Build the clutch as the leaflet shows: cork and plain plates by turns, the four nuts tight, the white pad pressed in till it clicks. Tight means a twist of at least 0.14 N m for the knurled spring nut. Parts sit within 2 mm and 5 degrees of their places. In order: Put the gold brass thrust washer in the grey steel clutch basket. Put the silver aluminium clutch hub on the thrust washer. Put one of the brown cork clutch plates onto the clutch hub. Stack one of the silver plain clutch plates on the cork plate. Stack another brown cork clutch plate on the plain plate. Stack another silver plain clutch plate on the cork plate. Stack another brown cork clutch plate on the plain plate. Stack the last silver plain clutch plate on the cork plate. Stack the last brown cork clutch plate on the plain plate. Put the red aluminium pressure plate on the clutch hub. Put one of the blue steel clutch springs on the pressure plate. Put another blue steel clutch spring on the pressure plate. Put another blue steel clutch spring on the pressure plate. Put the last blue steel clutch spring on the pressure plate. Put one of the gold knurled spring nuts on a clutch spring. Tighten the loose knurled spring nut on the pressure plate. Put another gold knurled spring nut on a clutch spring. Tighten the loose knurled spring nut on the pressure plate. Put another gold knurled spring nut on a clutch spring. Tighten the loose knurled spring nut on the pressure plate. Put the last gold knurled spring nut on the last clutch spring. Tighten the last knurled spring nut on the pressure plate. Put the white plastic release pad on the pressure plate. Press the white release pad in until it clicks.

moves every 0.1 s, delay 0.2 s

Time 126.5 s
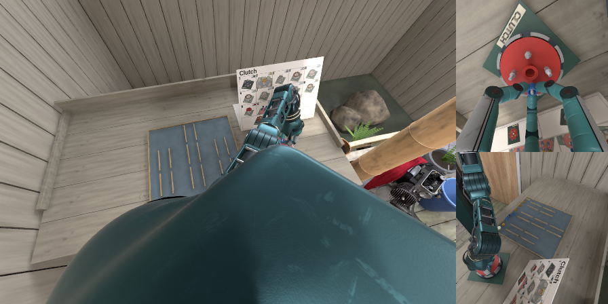C563 R561670351500600500428500569015t500484653i514508652m487507653e520603305 E447563

Rt500497500i502501500m498501500
Rt500495500i505503500m494504500
Rt500495500
hold
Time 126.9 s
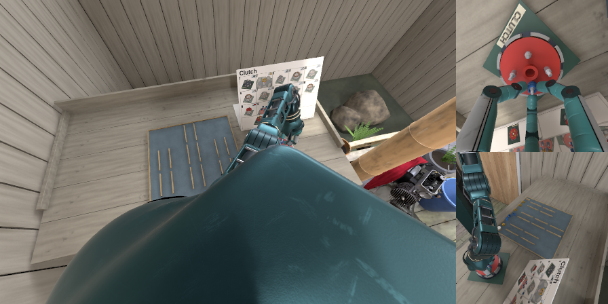C563 R561670351500600500428500569020t500481652i516509652m485509652e520603305 E447563

hold
R500494500499499500500
R499483499
R495478496500496500500
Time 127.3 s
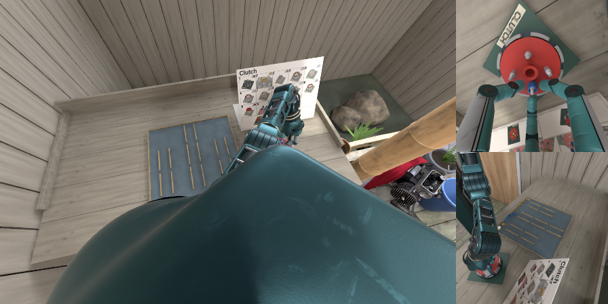C563 R561670351500600500428500569030t500477652i520512652m480512652e520603305 E447563

R488482491500493500500
R480490484500490500500
R474499478500485500500
R470504475500482500500
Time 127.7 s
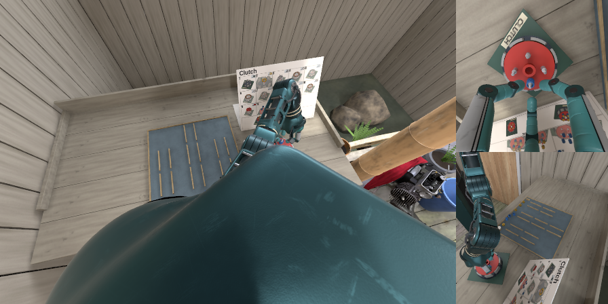C563 R559663350500600500424500565031t500477652i520512652m480512653e517609302 E447563

R469505474499481500500
R468504474499481500500
R468503474500481501500
R465504471500481501500
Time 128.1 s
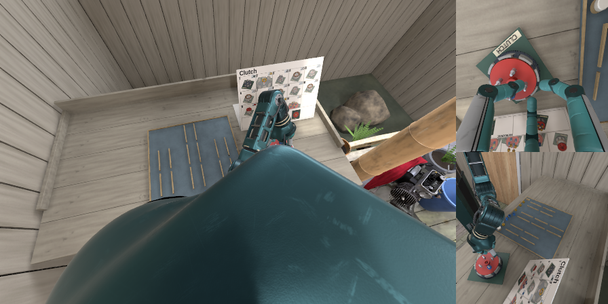C563 R547663340501600500410500544031t500477652i520512652m480512653e508625289 E447563

R462508468499482500500
R459510467499484500500
R458509466500484501500
R458508465500484501500
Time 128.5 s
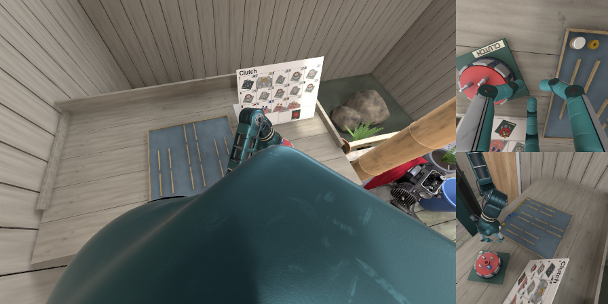C563 R532665327501600500402500518031t500477652i520512652m480512653e498636273 E447563

R458508465499484500500
R458508465499484500500
R458507465500483501500
R459508467500483501500
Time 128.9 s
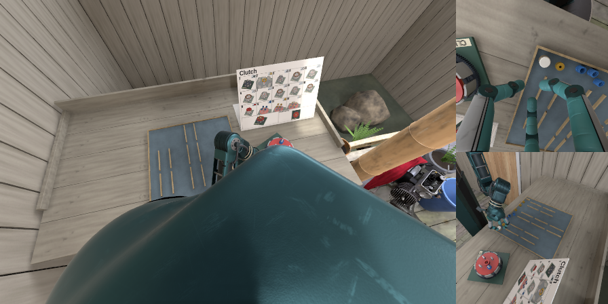C563 R513668312501600500400501493031t500477652i520512652m480512653e489643253 E447563

R463510471499484501500
R472513478499487501500
R484517487500490501500
R492515495500494502500
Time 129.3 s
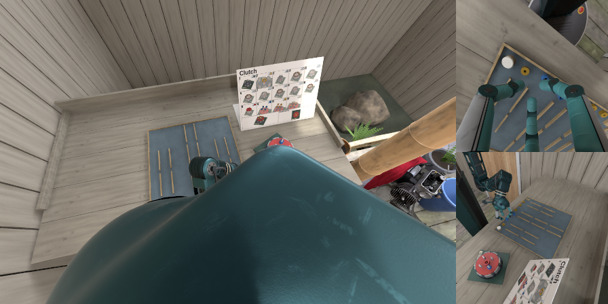C563 R496672298501600500405501469031t500477652i520512652m480512653e489644234 E447563

R497507499
hold
R500500500500500500500
hold
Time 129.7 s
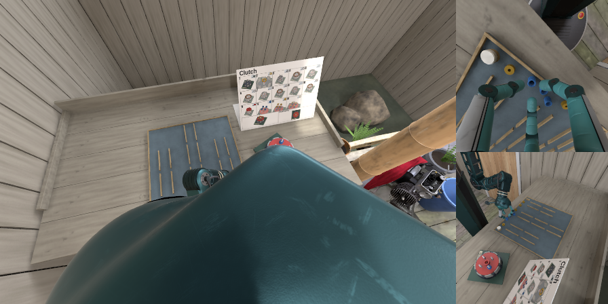C563 R491677294500600500409500459031t500477652i520512652m480512653e491643227 E447563

R500505500
R500512500
R500517500
R500517500
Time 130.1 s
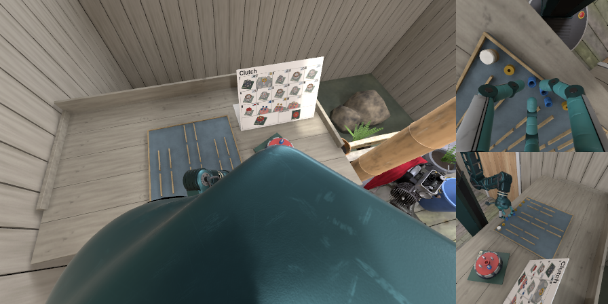C563 R491679294500600500409500459031t500477652i520512652m480512653e491643227 E447563

R500512500
R500505500
hold
hold
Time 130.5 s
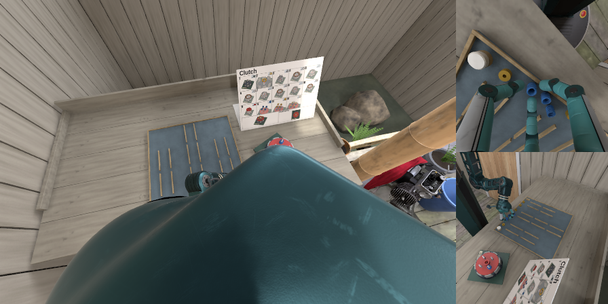C563 R491685294500600500409500459031t500477652i520512652m480512653e492643225 E447563

Rt500504500i497498500m504497500
hold
Rt500504500i497498500m505497500
Rt500504500i496498500m505497500
Rt500504500m505497500
